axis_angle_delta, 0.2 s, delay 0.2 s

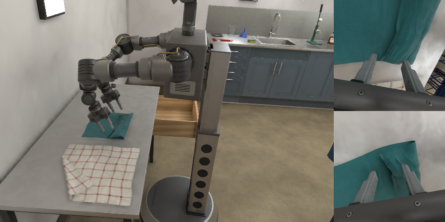R 467 -132 854, -42 -2 -91, -90 -5 42, 49. L 452 103 854, -42 -3 -91, -91 -5 42, 49. Base. Camera 6 1239 1631, 9 -87 -48, -99 -13 5

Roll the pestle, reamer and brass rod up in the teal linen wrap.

right position: 7.7 0.4 0.4; rotation: 0.06 -1.00 0.00 11.6
left position: 7.4 0.4 0.3; rotation: 0.05 -1.00 0.00 11.7
base: 0.0 0.0 0.0
